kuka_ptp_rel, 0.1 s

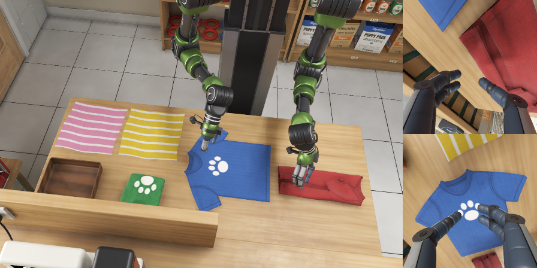R joints -26 -25 132 -28 -78 -135, 336 -151 132, -1 0 -100, -94 34 0, 29, tips 0 -24 146, 12 22 147, -12 22 147. L joints -11 -12 114 -29 -105 -30, 449 223 91, 53 4 -85, -64 68 -36, 32, tips 0 25 146, 12 -24 147, -12 -24 147. Torso joints 688. Base. Camera 1111 -173 1356, -56 -1 -83, -7 100 4

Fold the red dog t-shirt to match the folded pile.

R: GRIP(28.8)
L: PTP_REL {A1 -1.23, A2 -0.33, A3 -0.06, A4 -1.55, A5 0.41, A6 -2.48}
L: GRIP(31.5)
